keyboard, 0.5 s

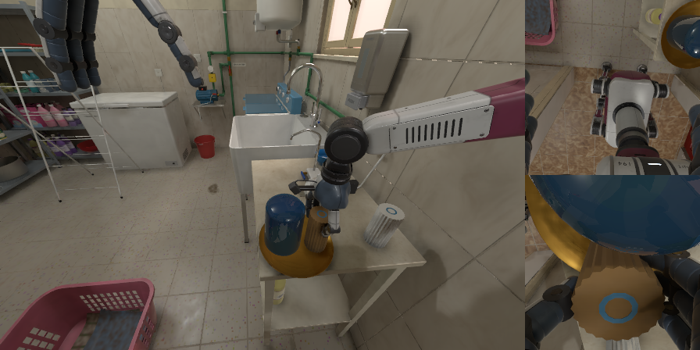R 156 370 306, 0 100 0, -8 0 100, 51, tips 0 -32 144, 23 30 146, 0 37 147, -23 28 146. L -170 27 271, 0 100 0, 100 0 9, 126, tips 0 76 145, 23 -74 147, 0 -74 147, -23 -74 147. Camera 1275, 0 58 81, 100 0 0

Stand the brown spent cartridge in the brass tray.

R> r1 z5 thumb 0 -25 7 index 0 14 2 middle 0 24 4 ring 0 12 2
